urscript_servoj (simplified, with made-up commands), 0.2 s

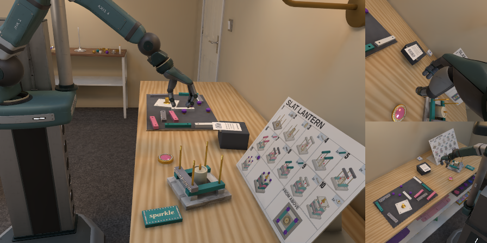R joints -77 26 101 16 -8, 185 590 198, 9 0 -100, 11 99 1, 35, tips 15 22 124, 21 72 125, 4 72 125. Torso joints 615. Base. Camera 1139 344 545, -89 24 -39, 24 97 5
servoj([-1.3447, 0.4503, 1.7605, 0.2715, -0.1432])
rq_move(162)
set_thumb([0.015, 0.022, 0.124])
set_index([0.021, 0.072, 0.125])
set_middle([0.004, 0.072, 0.125])
set_torso([0.615])
set_base([0.000, 0.000, 0.0000])

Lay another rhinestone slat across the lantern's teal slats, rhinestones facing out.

rq_move(161)
set_thumb([0.015, 0.021, 0.124])
set_base([-0.063, 0.000, 0.0004])
